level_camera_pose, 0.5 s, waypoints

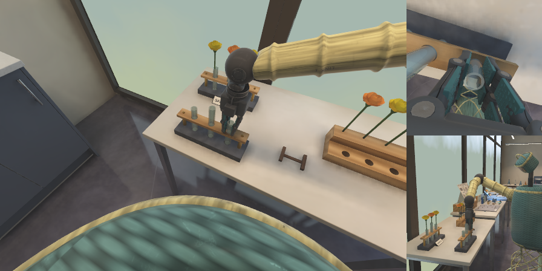R 97 476 419, -1 100 1, 88 1 -48, 21. Camera 601, 0 78 62, 100 0 0
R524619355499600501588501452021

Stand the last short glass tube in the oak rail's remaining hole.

R524619355499600500588501452044
